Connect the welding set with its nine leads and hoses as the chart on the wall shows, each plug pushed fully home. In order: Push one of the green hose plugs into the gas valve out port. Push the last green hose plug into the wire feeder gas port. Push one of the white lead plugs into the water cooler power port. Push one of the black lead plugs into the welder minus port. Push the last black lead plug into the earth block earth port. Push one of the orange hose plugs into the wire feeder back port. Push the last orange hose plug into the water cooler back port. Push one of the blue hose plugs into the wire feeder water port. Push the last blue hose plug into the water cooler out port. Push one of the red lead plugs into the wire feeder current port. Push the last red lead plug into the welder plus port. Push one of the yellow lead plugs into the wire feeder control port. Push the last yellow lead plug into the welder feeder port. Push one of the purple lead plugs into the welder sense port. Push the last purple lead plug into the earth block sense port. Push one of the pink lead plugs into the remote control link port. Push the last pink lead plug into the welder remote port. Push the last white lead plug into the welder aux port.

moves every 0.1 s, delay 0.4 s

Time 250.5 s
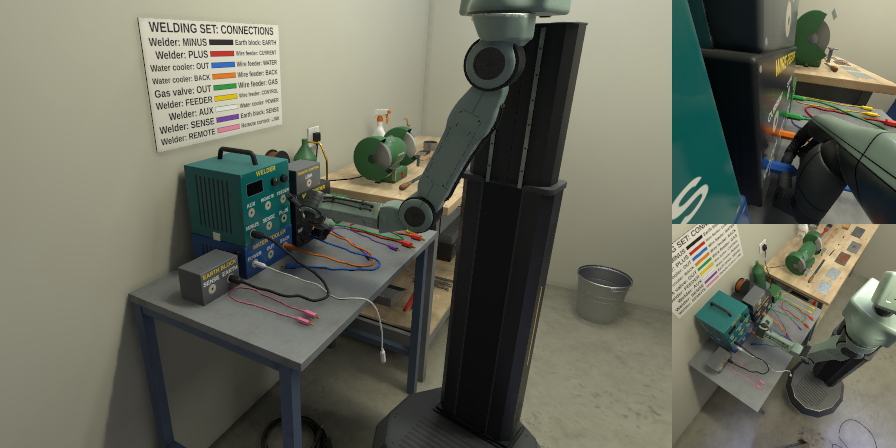C522 R475664627461587529561501579002t520541628i525570631m508554576r486552567e556607540

Rt502513494i502487493
Rt501500500i500499500
R502500499t500499500i500501500
hold
Rt500500499
Rt500500499i500500499
Rt500496499i500504499m500500501r500500501
Rt501491500i499510498m500499506r500498506
Rt501491501i498510499m500498509
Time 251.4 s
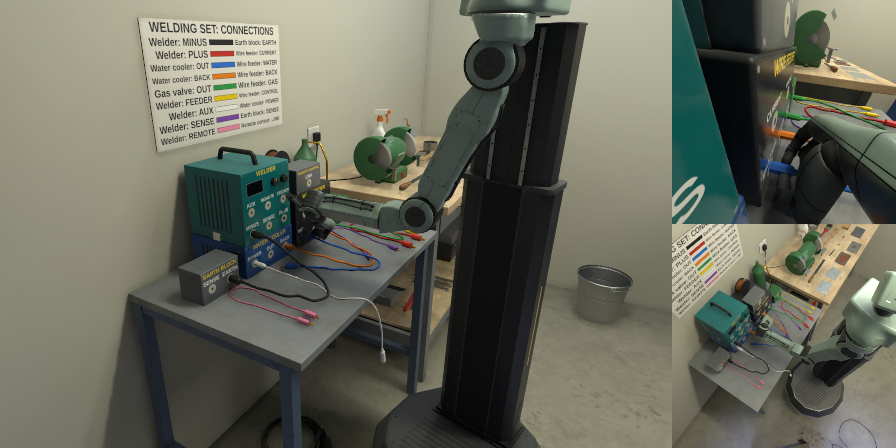C522 R476664627461587529561501579006t521538628i525572632m508554576r486552567e557607540

Rt501496501i498505500m500498509r500499506
R500498499t501502500i499500500m500500507r500499507
R502496498t501504500r500499506
R505491495m500501503r500499505
R507484491
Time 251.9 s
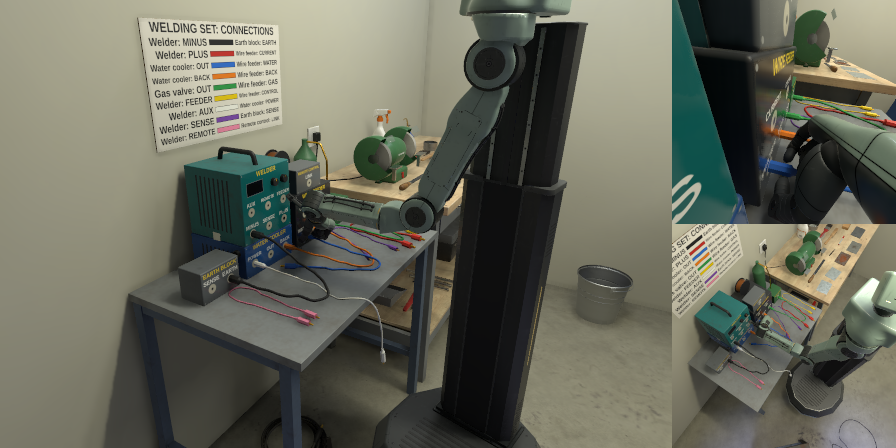C522 R476664627461587529561501579019t521529628i523581630m508552583r486550572e557607540

R508477485
R509471478
R510466471
R509462466500499500500
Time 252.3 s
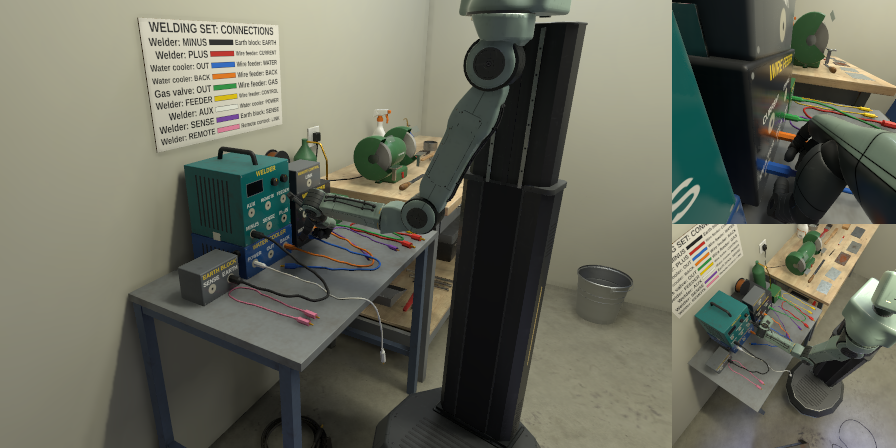C522 R477661625461587529561501579015t522533628i523580630m508553589r486549579e559608538

R512465462499496499500
R517471460497493498500
R522478459496489497500
R525486459495484495500
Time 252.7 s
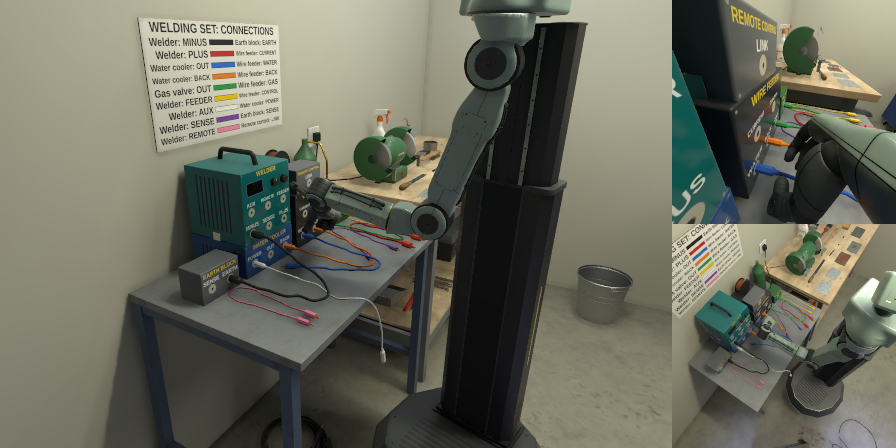C522 R481647614461587529561501580015t522533628i523580630m508553589r486548580e566611532

R520494464493479494500
R508500471493476493500
R492504481493475492500
R477508491493475491500
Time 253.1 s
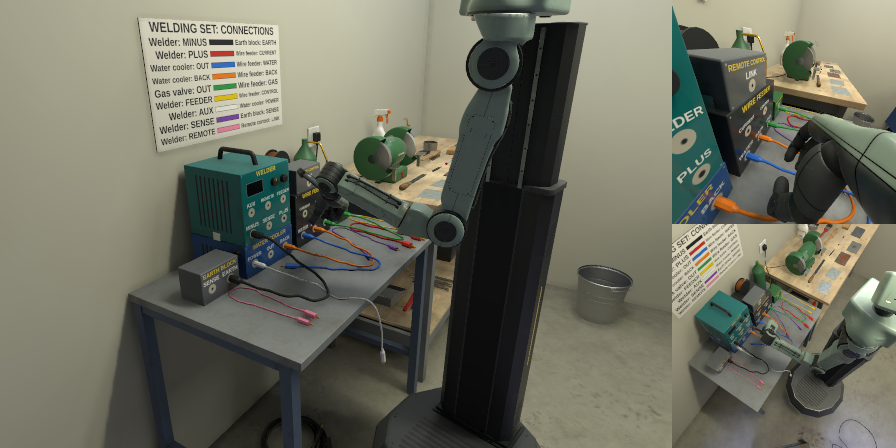C522 R489635596460589521550502587015t523533628i523580630m508553589r486548580e578613526

R467510497494474490500
R463511499496474490500
R466513499497476492500
R472517499497480493500
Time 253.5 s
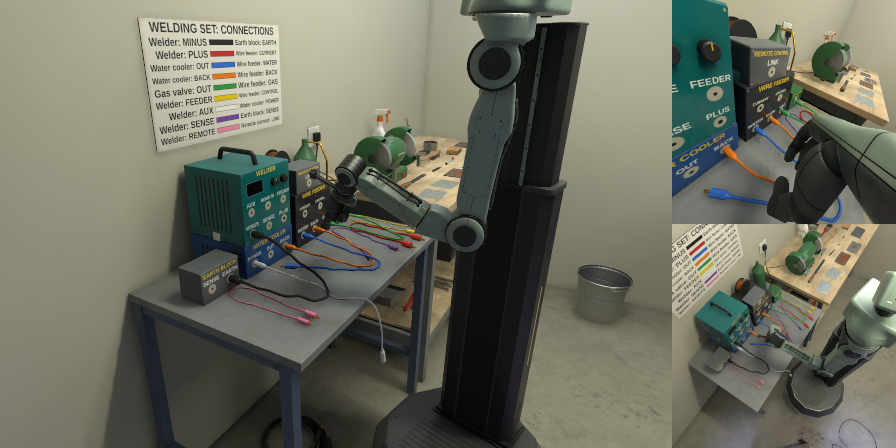C522 R489636584467594498516508598015t522533628i523580630m508553589r486548580e579613525

R479521500498485495500
R487523500499491497500
R494521500500496499500
R498517500
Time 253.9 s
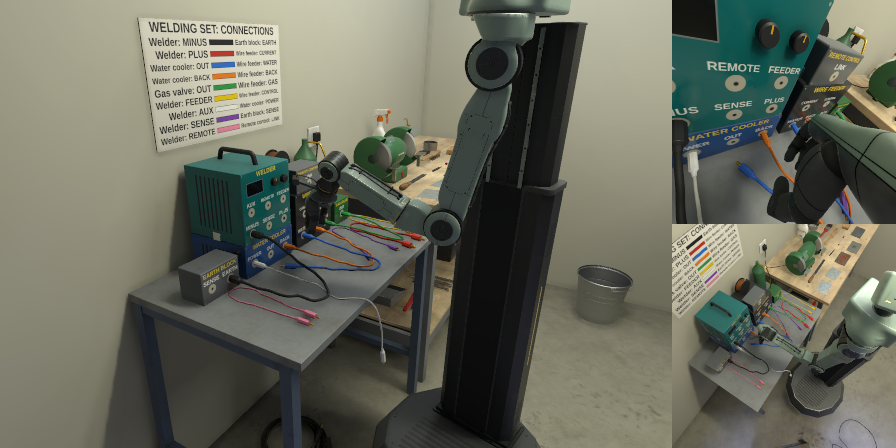C522 R475642583485597482481515597015t522533628i523580630m508553589r486548580e567611532

R500510499
R501504500500500500500
hold
R500500500
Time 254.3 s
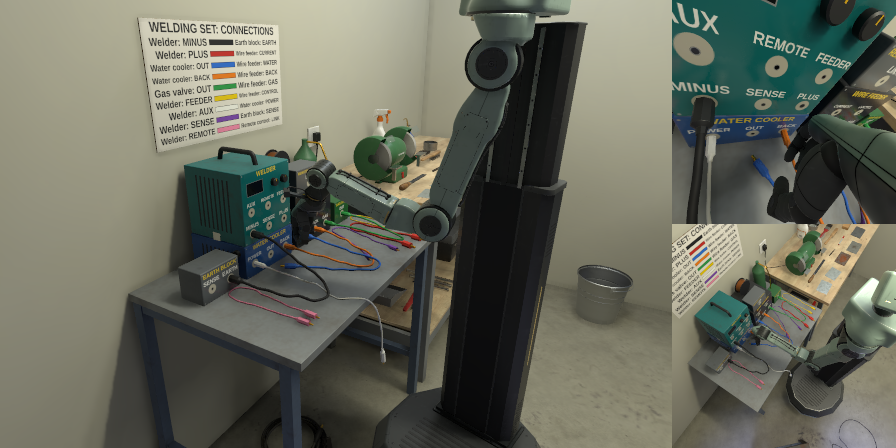C522 R470651583493597479470518594015t523533628i523580630m508553589r486548580e564611533

hold
hold
Rt500497500i500502500
Rt499493500i499506500
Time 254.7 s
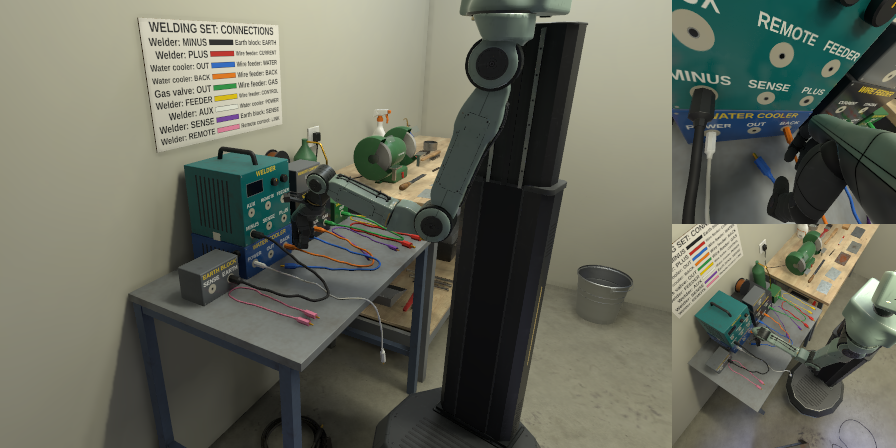C522 R470653583492597479470518594015t523533628i523580630m508553589r486548580e565611533

Rt499490500i499509500
Rt497489506i498510505
Rt497492507i498508506
hold
hold
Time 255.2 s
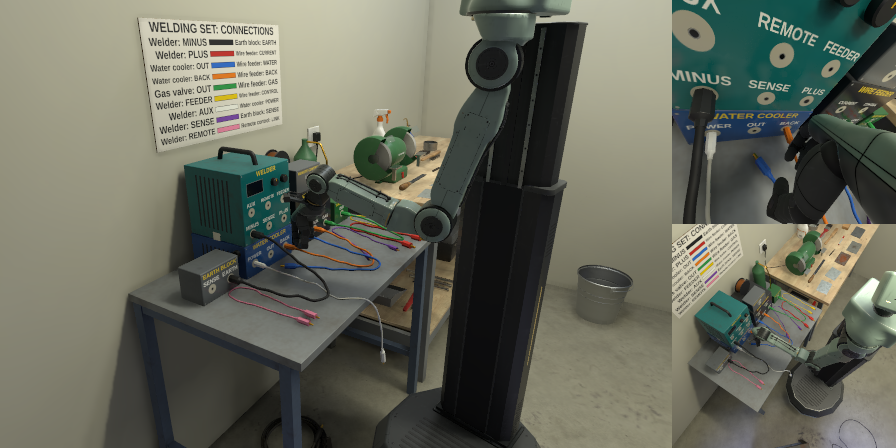C522 R470653583492597479470518594021t522528628i522584630m508553589r486548580e565611533

hold
R500501500
R497508499500496500500t502500500
R495515498500493500500
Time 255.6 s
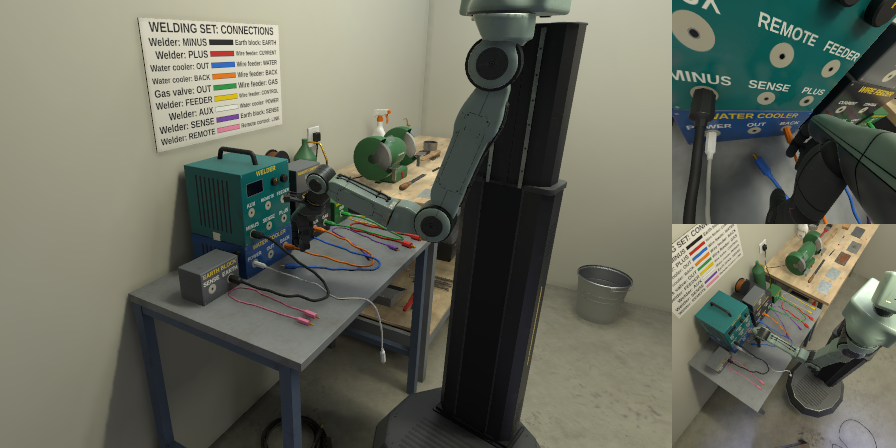C522 R470653583492597479470518594036t519519635i520594636m508553589r486548580e565611533

R494519498500491501500t501500500
R494521499500491501500
R497518499500494500500
R499513500
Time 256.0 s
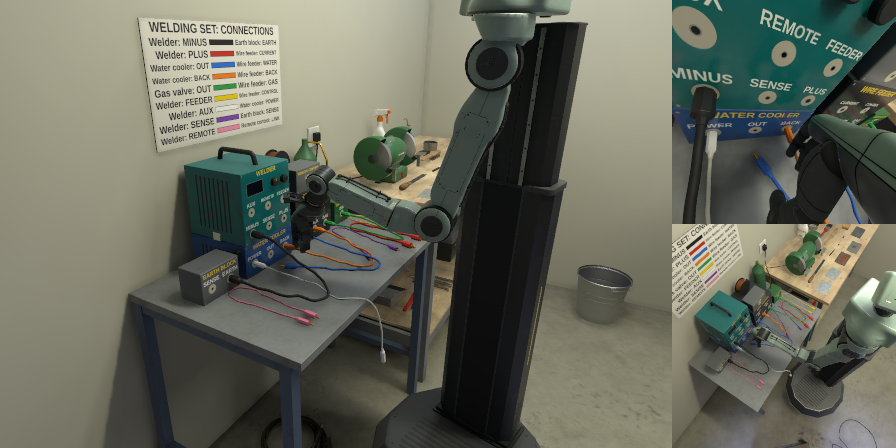C522 R470655582493597479466518592036t520519635i520594636m508553589r486548580e565611533

R500508500
R500505499
R500502496
R500500493
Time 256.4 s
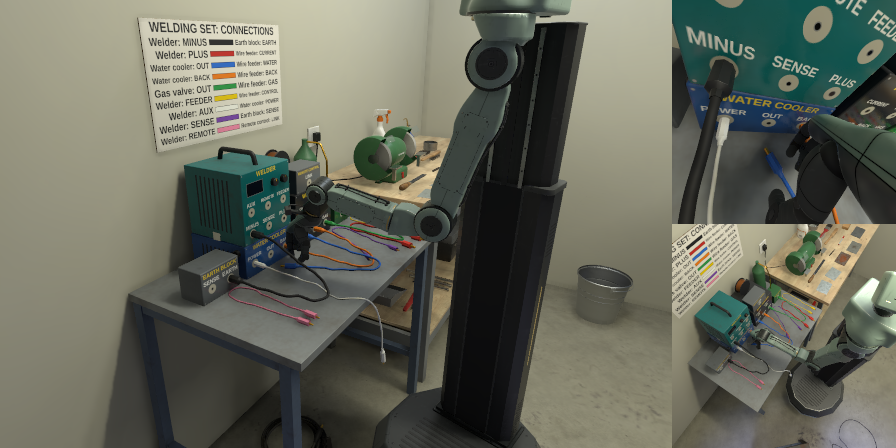C522 R468663582496597478456518588036t521519635i520594636m508553589r486548580e565611533

R500500491
R500500489
R499499487
R499497486
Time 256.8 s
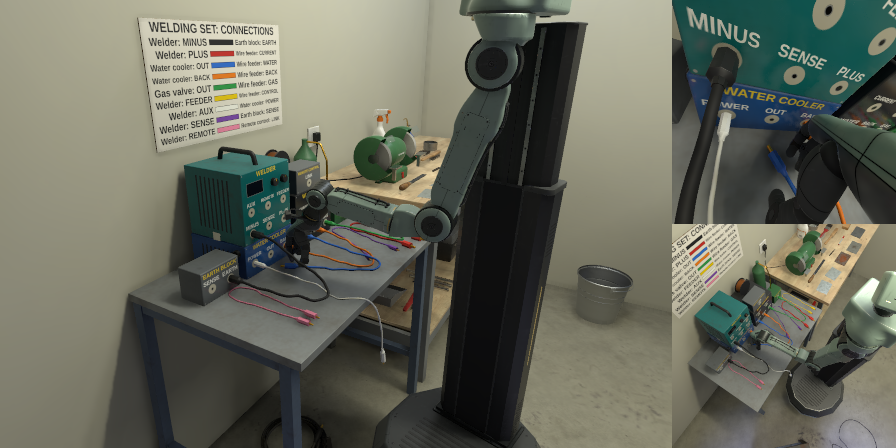C522 R468665581496597478456518588036t521519635i520594636m508553589r486548580e566611532

R500490490
R500483496500500500500
R500482500
R500484501
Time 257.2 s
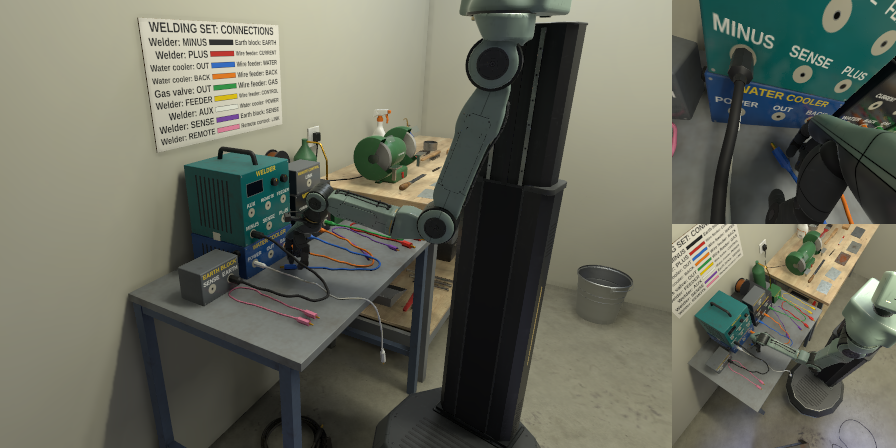C522 R467665576495598478457518588036t521519635i520594636m508553589r486548580e567611530

R500490501
hold
hold
hold
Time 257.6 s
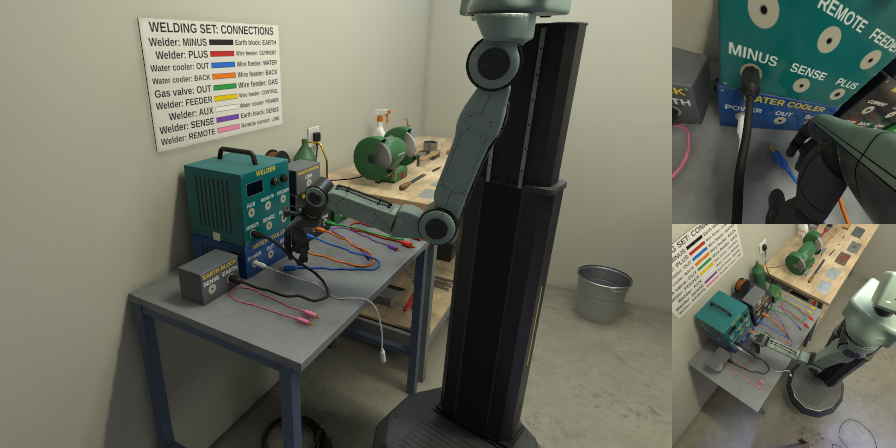C522 R467658574495598479457517588036t521519635i520594636m508553589r486548580e566611530

hold
R504494499500502502500t501504494i501496494
R507488498500504505500t502507493i502493494
R509487499500506509500t502510494i502491495
R508490501500509512500t501508499i501494500
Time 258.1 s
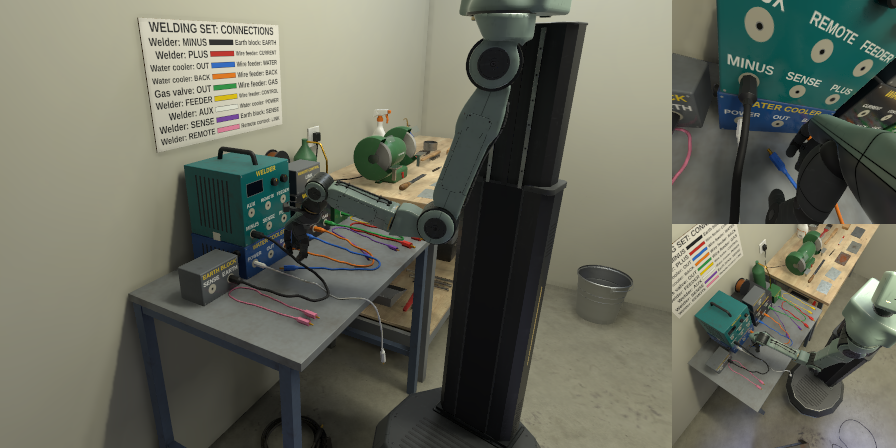C522 R467657574495598478457518588036t521519635i520594636m508553589r486548580e566611531

R502499505500512516500t500503499i501496498m500500499r500500499
R495510509501514519500t499494501i500499500m500499500r501500500
R490519511501513518500t500496500i500497500r500500501
R487524512501511515500t500501500m500500501r500500501
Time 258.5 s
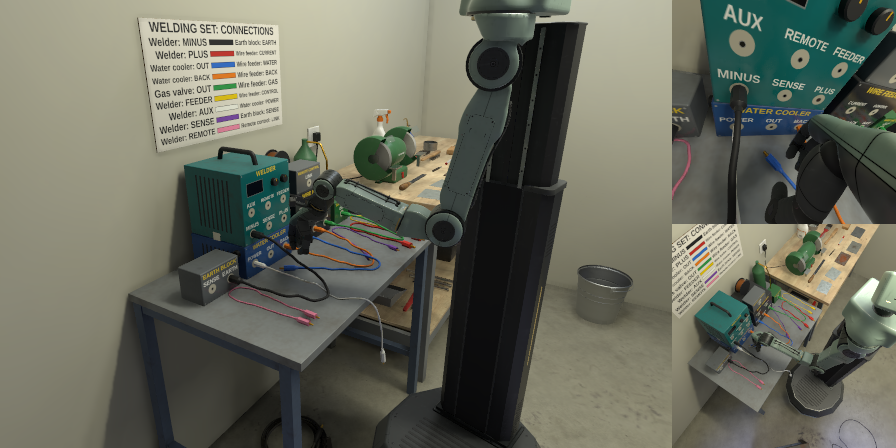C522 R470652574481596480463512592021t522528629i523585630m508553589r486548580e574613528

R489521510502509511500t500505499
R493514506502506508500t500505499
R496506502t501505498i501495498m500500499r500500499
Rt501511496i502487495m500500496r500500496
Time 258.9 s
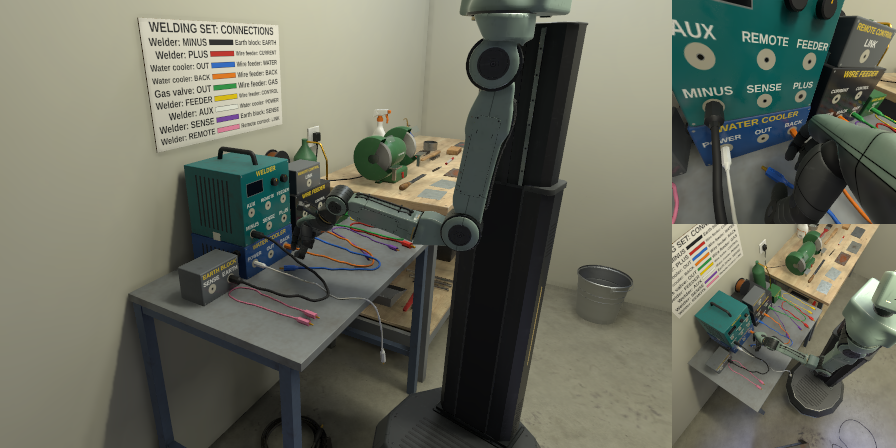C522 R465658579455588488479503598022t522526629i523582630m508552589r487548580e581614525

R500500500t500500501i500501500m499500500r500500499
Rt499498502i499505502m500500501r500500501
hold
Rm500500501
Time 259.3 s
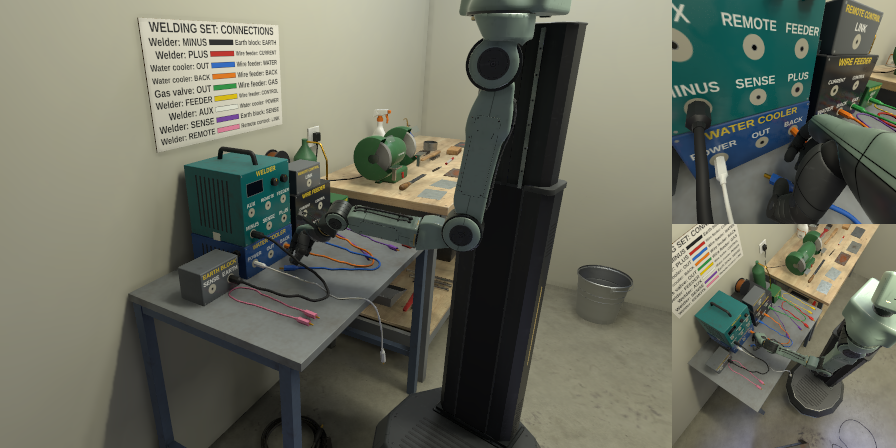C522 R463661581448585492484500599011t523534627i524576628m508553588r487549579e581614525

hold
hold
R500504500
R500509500
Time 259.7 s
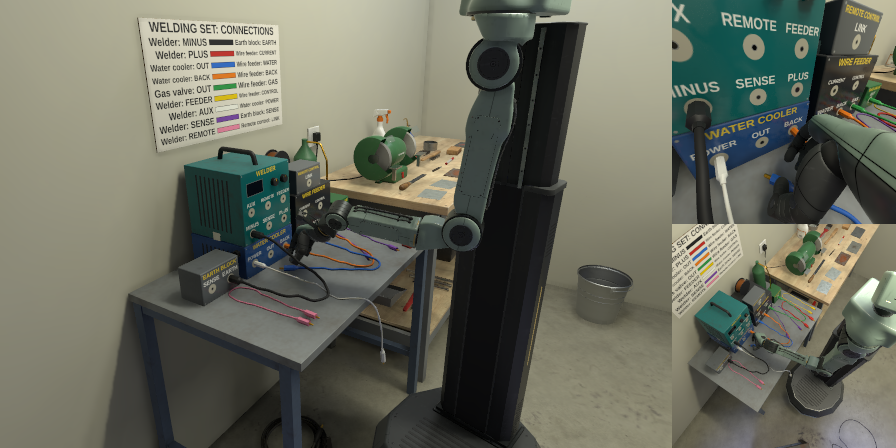C522 R463662581448585492484500599016t522532629i523581630m508552590r487549580e581614525

R500514500
R500517500
R500517500
R500514500
R500509500
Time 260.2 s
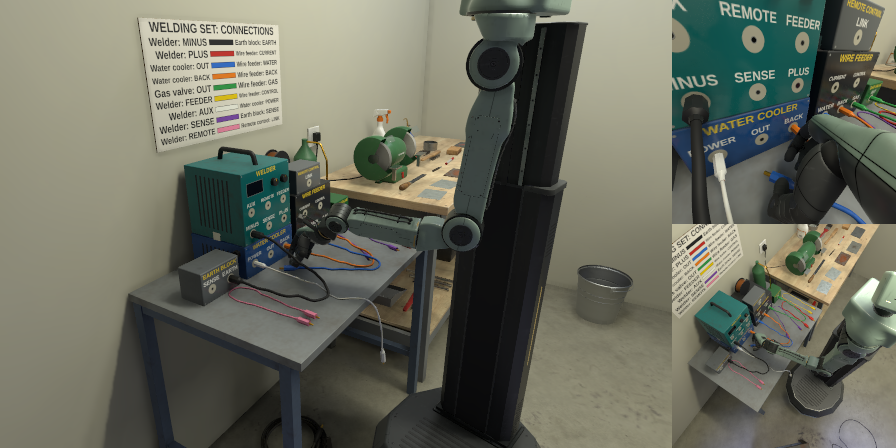C522 R463665581448585492484500599016t522532629i523581630m508552590r487549580e581614525

R500505500
R500503500
hold
hold
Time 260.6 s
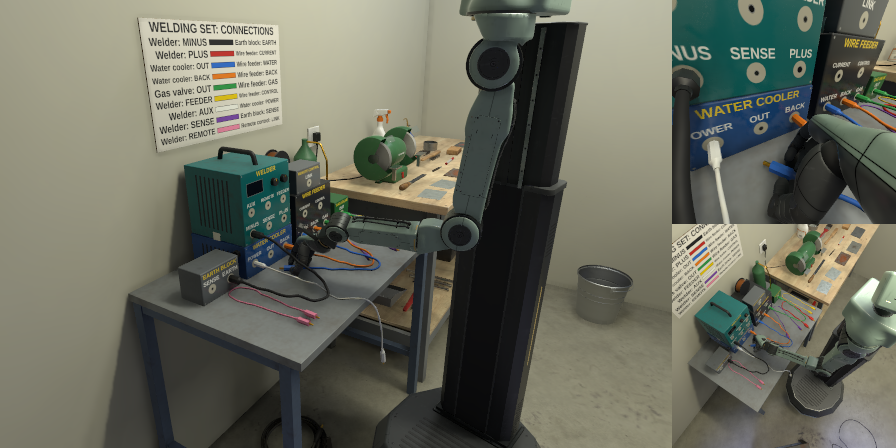C522 R463671581448585492484500599016t522532629i523581630m508552590r487549580e580614525

Rt501500500
hold
hold
Rt500504500i501497500
Rt500505500i501495500
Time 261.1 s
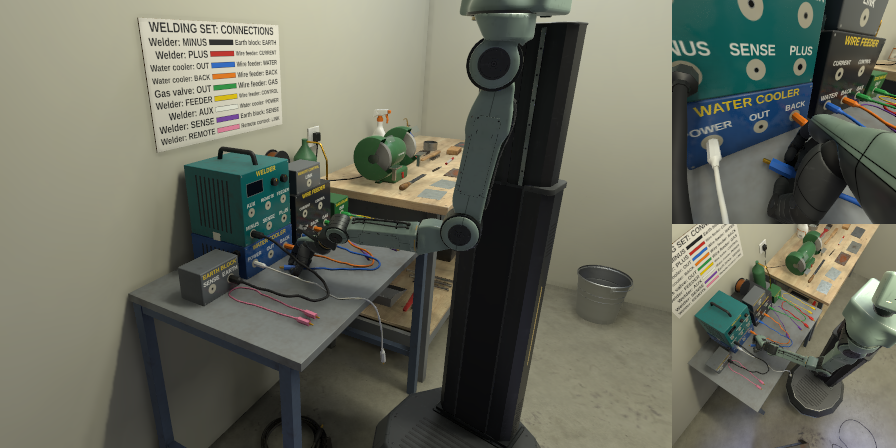C522 R463672581448585492484500599016t522532629i523581630m508552590r487548580e580614525

hold
Rt499503500i500495500
Ri500495500
Ri500495500
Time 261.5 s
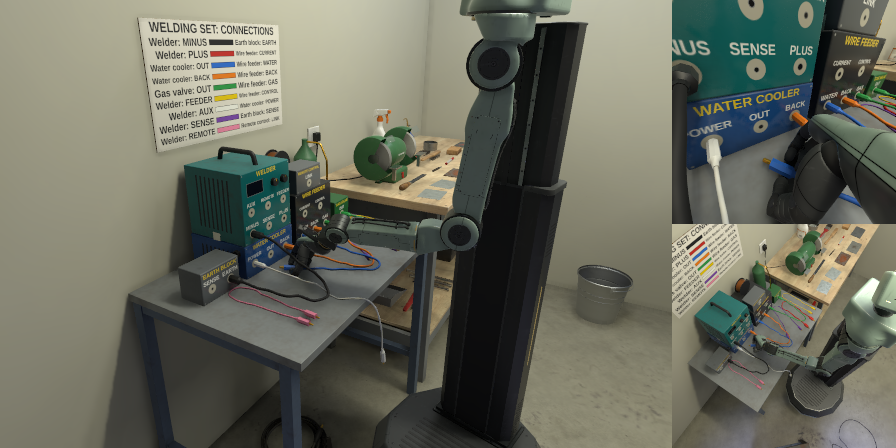C522 R463672581448585492484500599013t523533629i523579630m508552590r487548580e580614525

Rt500497500i501495500
Rt500502498i501496498
Rt501513494i502488493m500500497r500500497
Rt502522489i504481488m500500496
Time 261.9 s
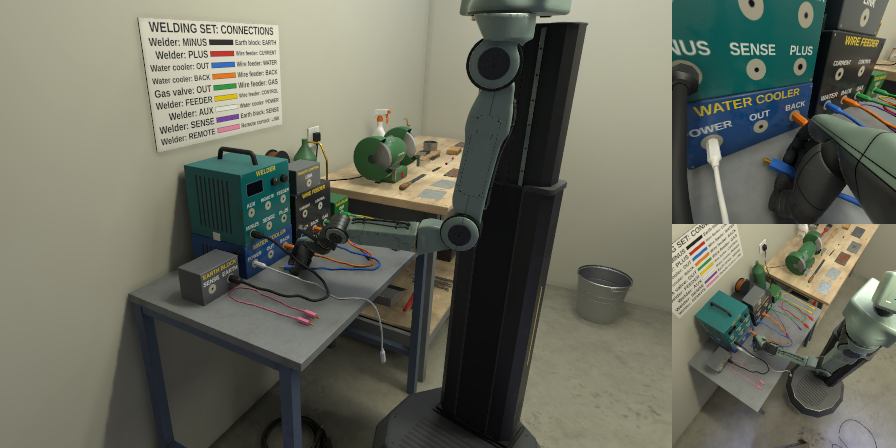C522 R463672581448585492484500599006t523537629i524573631m508552590r487548580e580614525

R500498499t502522489i504481488r500500496
R500494499t502522490i504481489m500500496r500500497
R500487500t502518492i503484491m500500496r500500497
R500480500t502514495i502487494m500500496r500500497
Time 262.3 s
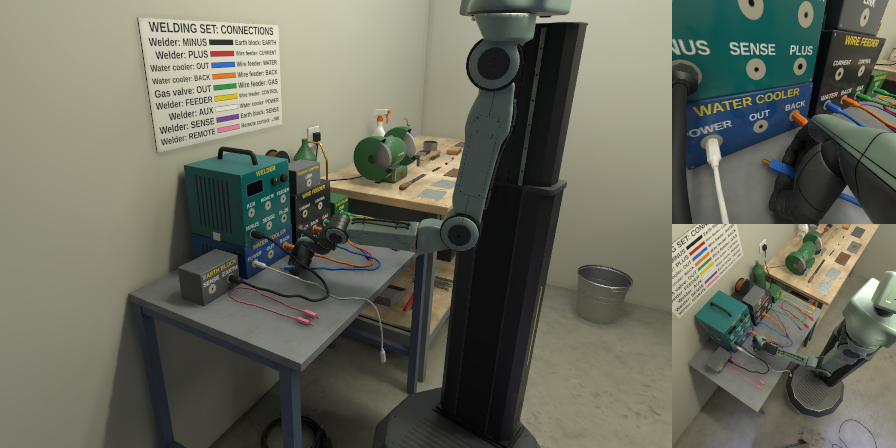C522 R463672581448585492484500599004t523538627i524569629m508553588r487549578e580614525

R500479500t502510497i501490496m500500496r500500497
R500485500m500500496r500501497
R500491500t503510496r500501497
Ri502489494m500500497r500501497
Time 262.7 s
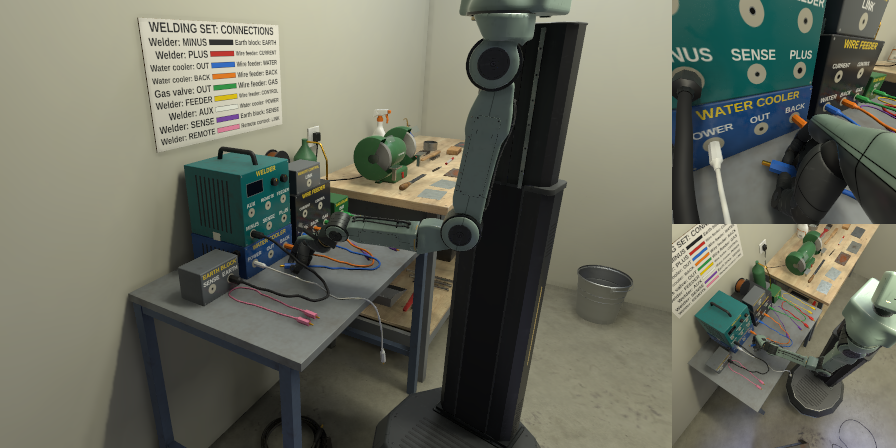C522 R463668581448585492485500599002t521540627i526569630m508553583r487549574e581614525

Rm500501497r500501497
hold
hold
R499500500499504500500r500501499
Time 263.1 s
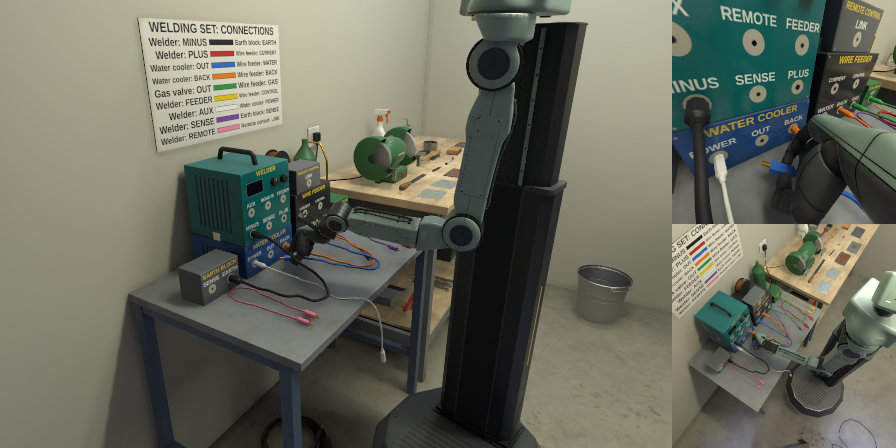C522 R463662581448585492484500599003t521539628i525570631m508553579r487550570e581614525

R498500500499508499500
R497501500498515498500
R495502500497521497500t502512495i502488494
R494502500497526496500
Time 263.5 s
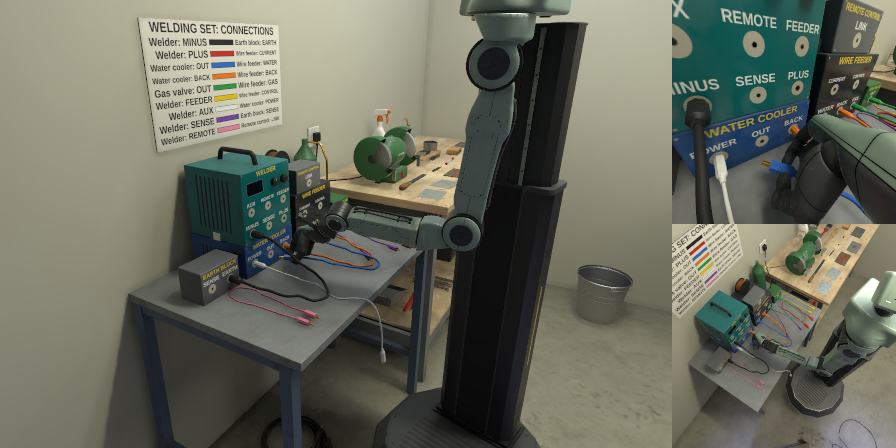C522 R463662581448585492485500599004t521539628i524570631m508554576r487550568e581614525

R493501500496529496500t503514494i503486492
R492501500495528496500t503516492i503484490
R492501501496525497500t504519491i504482489
R492501502497520498500t504521489i501480487
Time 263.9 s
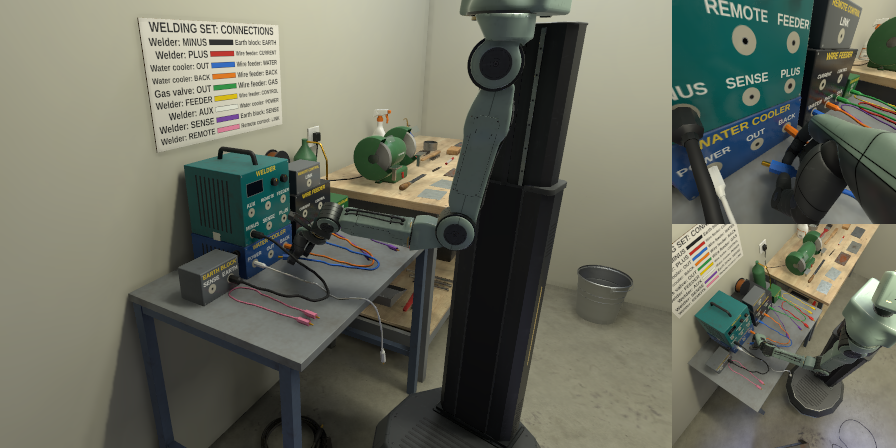C522 R461663581449586502511504599003t521539628i524570631m508554576r487551567e571612526

R493500503497514498500t505524488i499479487
R494500503498507498500
R496500502t506522489i503479488
R498500501t506521490i503481489m500501499
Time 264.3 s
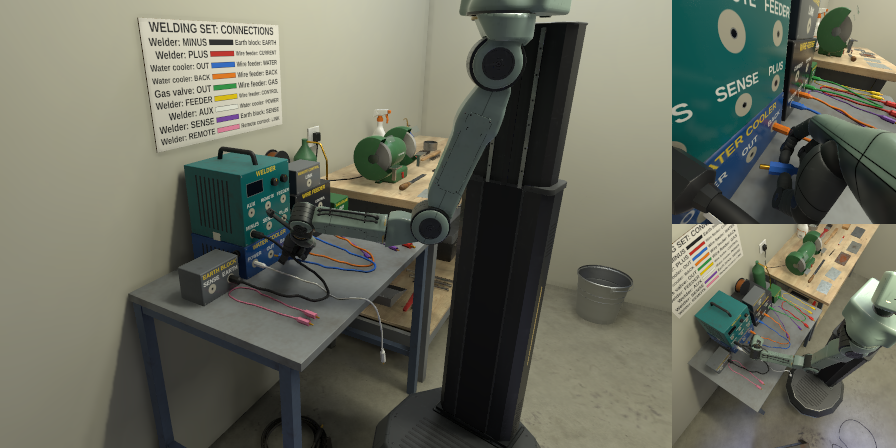C522 R458664583456588516549509587002t519540628i528569630m508554576r487551567e554608528

Rt506517493i503484492m500501498r500501499
Rt505513495i501488494
Rt506512495
Rm500500501
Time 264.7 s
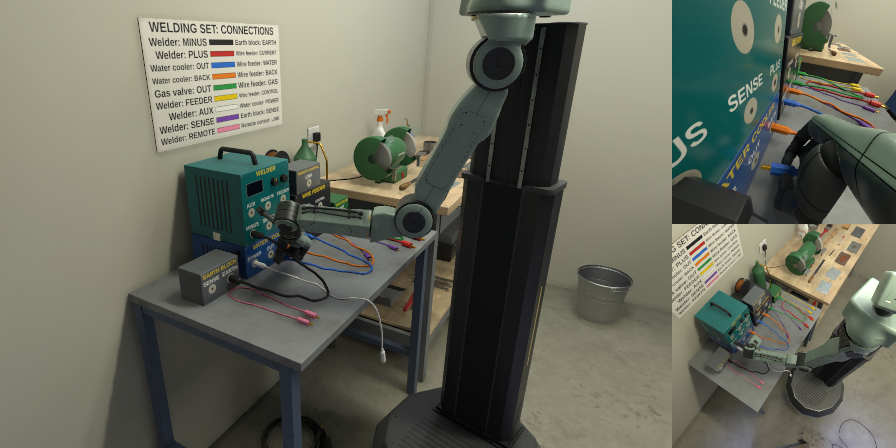C522 R456664584459589518557510581002t518540628i525569630m508554576r487551567e549606529

hold
hold
hold
hold
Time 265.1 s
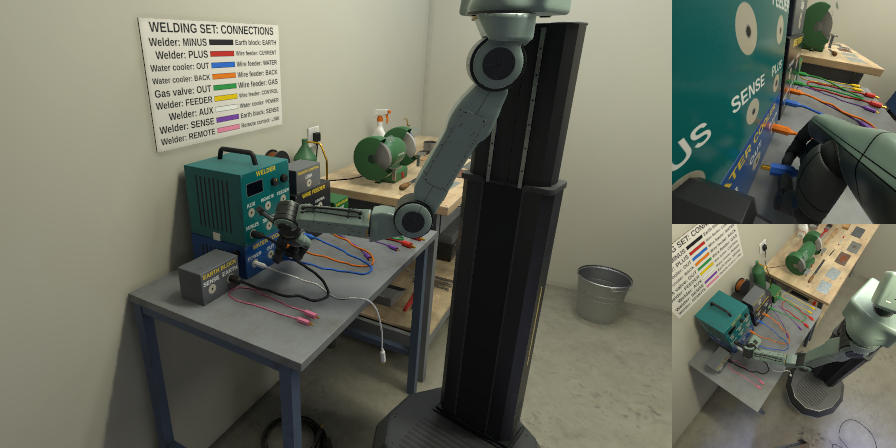C522 R456664584459589518557510582004t519539629i524569631m508555574r487552566e549606529

Rr500500501
hold
hold
R500500500500503500500
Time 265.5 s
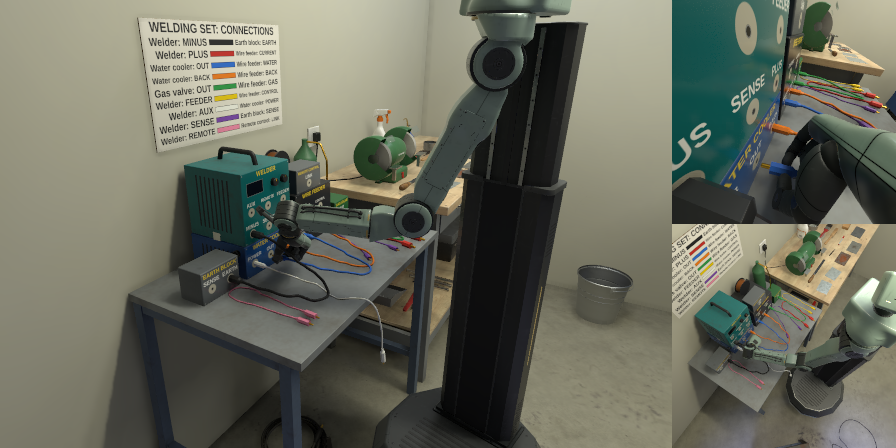C522 R456664584459589518557510582004t520539629i524569631m508555575r487552566e549606529

R500500501500505500500
R498499502500506500500
R497499502500506500500
R497499502500504500500
R497500502
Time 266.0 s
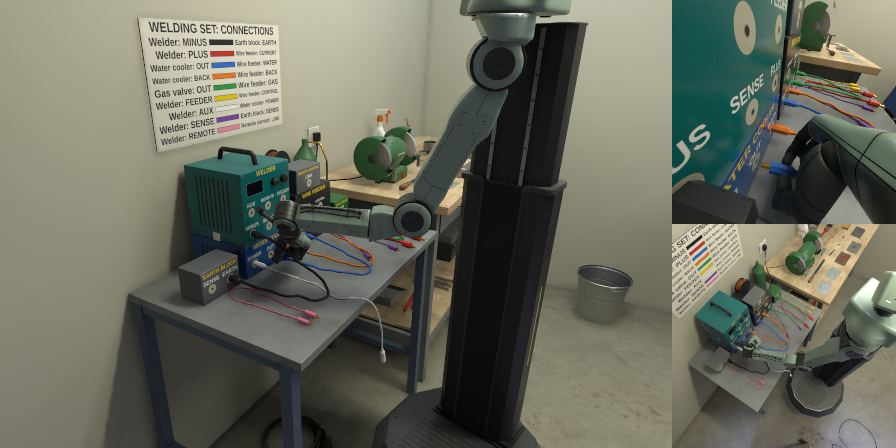C522 R456664584460589520560510579004t520539629i524569631m508555575r487552567e548605530

hold
hold
hold
hold
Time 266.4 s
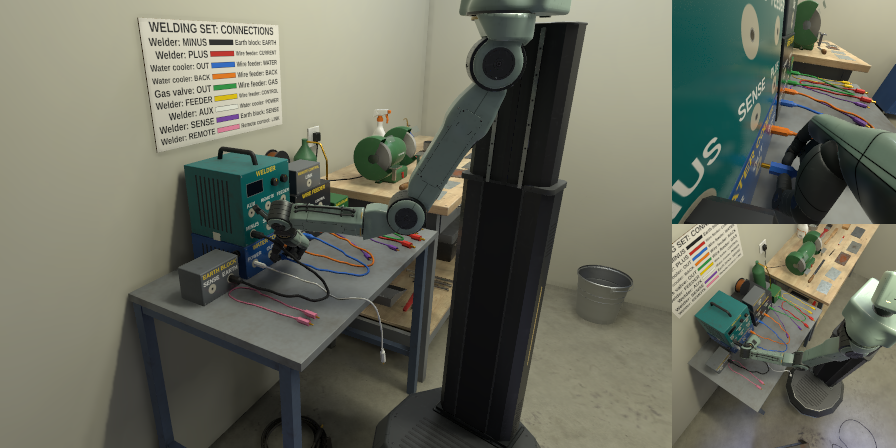C522 R455664585461589522565510576004t520539629i524569631m508555575r487552567e544604530

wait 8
R501500499500499501500
R501500499501497501500t502513495
R501500500501496500500
hold
